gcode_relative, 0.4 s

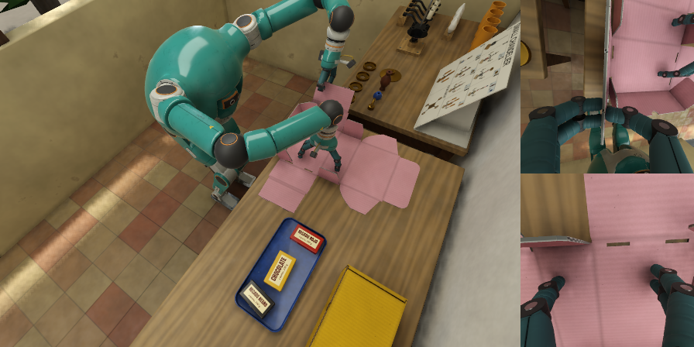R 575 -61 17, 0 0 -100, -100 -1 0, 122, tips 0 -70 146, 12 68 147, -12 69 146. L 473 154 131, 0 -27 -96, 1 -96 27, 0, tips 0 5 127, 12 -12 130, -12 -12 129. Base. Camera 715 -604 785, -32 43 -84, 85 52 -6

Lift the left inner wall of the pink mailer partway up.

T1 G91 G1 X0.0 Y0.0 Z0.0 A0.0 B0.0 C0.0 S118.9
T1 M100 (middle) 0.0 -0.3 1.1
T2 G91 G1 X56.1 Y-17.2 Z28.2 A8.6 B1.7 C0.1 S15.3
T2 M100 (thumb) 0.0 11.9 1.9
T2 M100 (index) 0.0 -10.3 1.0
T2 M100 (middle) 0.0 -10.0 0.8
